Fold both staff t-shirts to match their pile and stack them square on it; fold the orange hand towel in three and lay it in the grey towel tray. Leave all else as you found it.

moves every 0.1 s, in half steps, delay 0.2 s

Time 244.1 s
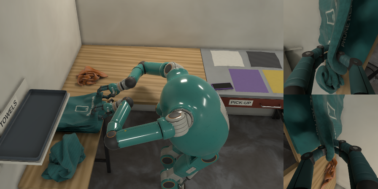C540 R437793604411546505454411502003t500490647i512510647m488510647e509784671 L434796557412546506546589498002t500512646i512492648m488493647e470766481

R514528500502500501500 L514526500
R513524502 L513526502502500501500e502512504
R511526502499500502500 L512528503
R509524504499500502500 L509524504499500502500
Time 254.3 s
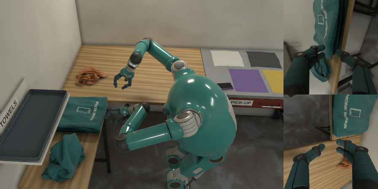C540 R471772605456590502410456503029t500476646i512522646m488522646e516736675 L456801557410543504543590498028t500523645i512478647m488478647e482774485

R502498501
hold
hold
hold
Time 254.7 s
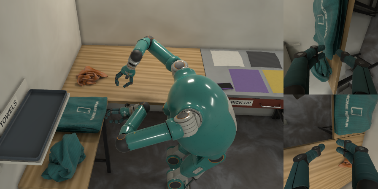C540 R472770606458591502410458505029t500476646i512522646m488522646e517735675 L456801557410543504543590498028t500523645i512478647m488478647e482774485

L512476493500500493500t500509500i500491500m500492500
L522450485500500488500t500517500i500483500m500483500
L520436477500500486500t500520500i500480500m500480500e491462485
L512434467499500483500t500514500e489438473
L501430455499500483500e490406453
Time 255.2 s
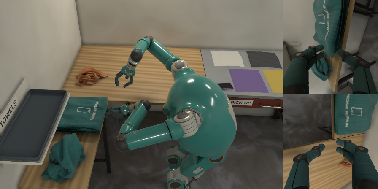C540 R472770606458591502410458505029t500476646i512522646m488522646e517735675 L459795555413548505548588498048t500534645i512468647m488468647e481769483

L493430442499500483500m500497500e501384433
R500500500 L487432429498500484500e519378409
L485436418499500483500e538406396
L481444413499500483500
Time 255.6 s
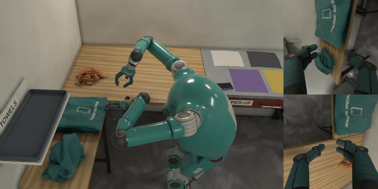C540 R472770606458591502410458505029t500476646i512522646m488522646e517735675 L459780545419559505559581497069t500544645i512457647m488457647e482747469

L477460411499500483500
L470468415499500487500
L463476418498500489500
L459482425499500490500
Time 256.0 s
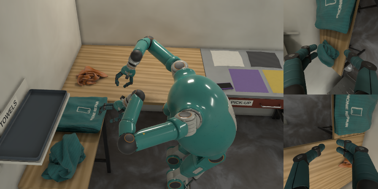C540 R472770606458591502410457505029t500476646i512522646m488522646e517735675 L454769524427569505568573497069t500544645i512457647m488457647e494738447

L455486430498498492500
L457490438497498493500
L462494449499500494500
L478498468
